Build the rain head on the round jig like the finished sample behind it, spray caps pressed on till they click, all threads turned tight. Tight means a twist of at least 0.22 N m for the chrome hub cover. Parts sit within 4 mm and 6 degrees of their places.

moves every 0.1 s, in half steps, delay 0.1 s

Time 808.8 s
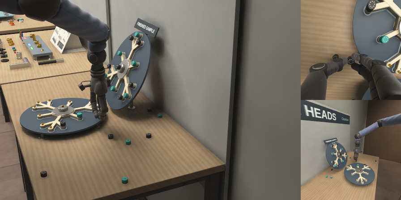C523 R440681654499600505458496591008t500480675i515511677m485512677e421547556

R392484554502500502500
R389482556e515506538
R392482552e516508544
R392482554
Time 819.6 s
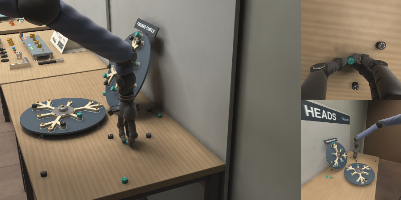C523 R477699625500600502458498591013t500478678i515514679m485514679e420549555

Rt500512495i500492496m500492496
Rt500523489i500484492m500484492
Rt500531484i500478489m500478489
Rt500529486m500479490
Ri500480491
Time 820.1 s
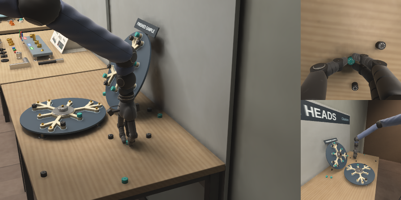C523 R477700626500600502458498591008t500481675i515511677m485513677e420550555

Rt500527487
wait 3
R493502503
R493490503
R494468501
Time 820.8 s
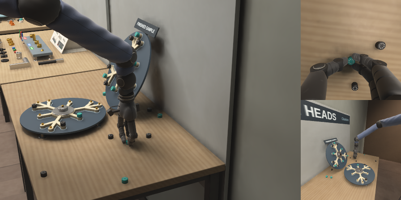C523 R477700626500600503458497591008t500481675i515511677m485513677e420549555

R479444502502494500500
R450428507502482500500
R416434512502470502500
R393450518500462502500
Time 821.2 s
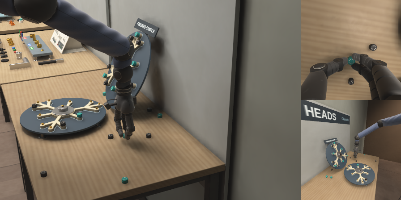C523 R470689627500600504450496587008t500481675i515511677m485513677e416544546

R380468520500458502500
R376474521502456502500
R376472519501456504500
R374472520499454504500
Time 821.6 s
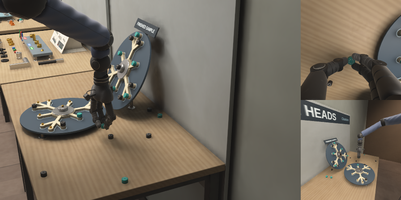C523 R443681632498600504424496565008t500481675i515511677m485513677e412541540

R374472520499454504500
R374472520501456504500
R376472519501456504500
R378472519502456502500
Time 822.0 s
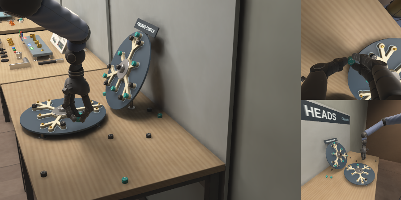C523 R420676635496600503409495541008t500481675i515511677m485513677e411540538

R384478520500458502500t500527488m500478490
R401488518499466504500
R429502511499474504500
R458514506500486502500
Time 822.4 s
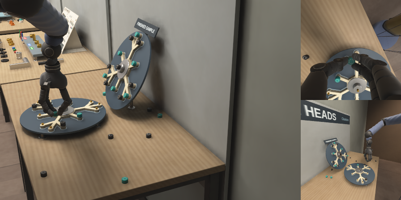C523 R398673639495600501401494514008t500481676i515512677m485513677e413542542

R481516502500494502500
R490508500
hold
R496498499
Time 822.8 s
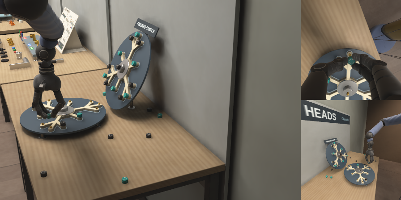C523 R394676640494600501401494509008t500481676i515512677m485513677e414544543

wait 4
R498498500
hold
hold
R500514500
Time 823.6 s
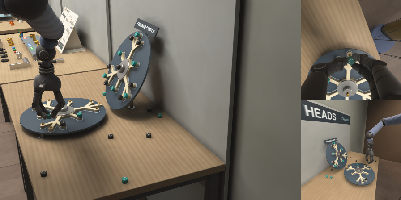C523 R394676640493600501401493509008t500481676i515512677m485513677e414544543

R502530498m500477488e507500507
R502536498
R502534500
R498532500
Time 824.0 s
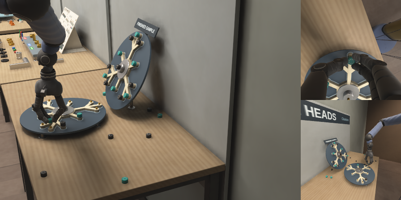C523 R395684640493600501401493509008t500481676i515512677m485513677e416545546

R496524499
R496520499
R498516500
hold
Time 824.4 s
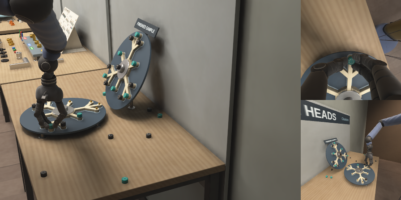C523 R395688640493600501401493509008t500481676i515512677m485513677e417546548

R498508500
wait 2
R498504500t500513495i500489496m500488496
R498500500t500499500i500499500m500499500
Rt500498500i500501500m500501500
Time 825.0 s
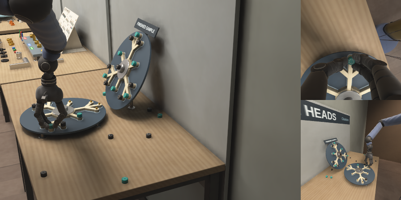C523 R395688640493600501401493509010t500481676i515512678m485514678e416546548

R498500500t500498500i500502500m500502500
Rt500497500i500503500m500503500
Rt500493500i500511500m500509500
R496494501t500492500i500513500m500511500
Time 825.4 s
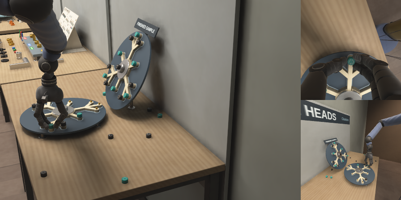C523 R395688640493600501401493509018t500476676i515517678m485518678e416547548

R496488501t500496500i500510500
R496470499t500500501i500504500m500504500
R492458498
R473464501502500502500
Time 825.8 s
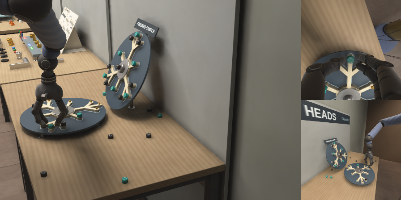C523 R395683640494600501401493509031t500473677i515526678m485526678e416545546

R455486503501500506500
R463510503501500506500i500500501
R484526501
R498530500500500502500
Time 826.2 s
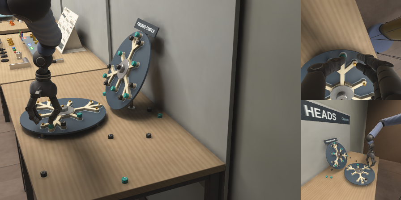C523 R389683640491600502401491509028t500476675i515526678m485526678e416546546

R496534499t500498501
R492534498t500496502
Rt500493504
Rt500492505
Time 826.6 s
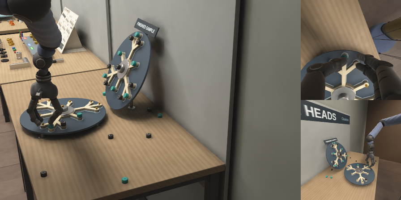C523 R390684640493600501401493509025t500478673i515526678m485526678e416546547

Rt500491506
R488524498t500490507
R484504499t500488507
R480482500t500487507
R485464495t500489505
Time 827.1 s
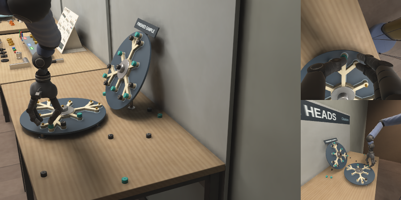C523 R389683640492600501401492509030t500473677i515526678m485526678e416546547

R495452485t500495502
R507466444500506500500t500504498
R518490406500510498500t500507497
R525504383500512498500t500506497e433448395
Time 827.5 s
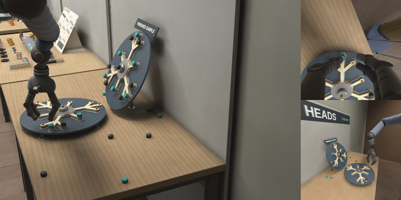C523 R389677633491600502401491512035t500468679i515526678m485526678e409539534

R528510377498512498500e427450402
R530514375499512496500e426452410
R530512377499512496500e426448419
R528512377499514496500e427450427
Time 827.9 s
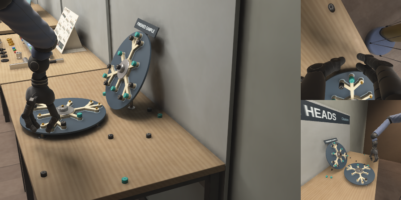C523 R396680604494600502403493521031t500473677i515526678m485526678e394529516

R528512377499514496500e429454435
R527512379499512496500e433460444
R527514383501512496500e440462454
R523520405501510496500e461476472
